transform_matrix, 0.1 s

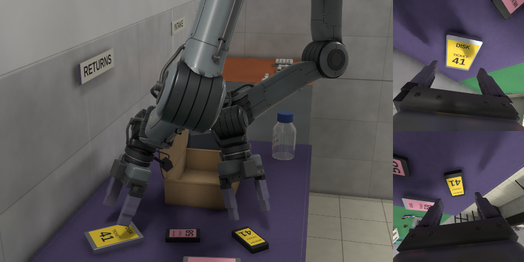R 65 133 76, -35 23 -91, -55 -84 0, 75. L 336 272 76, 25 34 -91, -81 58 0, 94. Base. Camera -317 1109 640, 44 -83 -33, -88 -47 0
right matrix: 0.756 -0.550 -0.355 0.065 -0.499 -0.835 0.231 0.133 -0.424 0.002 -0.906 0.076; gripper: 0.075
left matrix: -0.527 -0.813 0.247 0.336 -0.737 0.582 0.342 0.272 -0.422 -0.001 -0.907 0.076; gripper: 0.094
base: 0.000 0.000 0.000

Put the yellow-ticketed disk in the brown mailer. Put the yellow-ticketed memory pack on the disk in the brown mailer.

right matrix: 0.756 -0.550 -0.355 0.064 -0.499 -0.835 0.231 0.135 -0.423 0.002 -0.906 0.071
left matrix: -0.527 -0.813 0.247 0.337 -0.737 0.582 0.343 0.273 -0.422 -0.001 -0.906 0.070
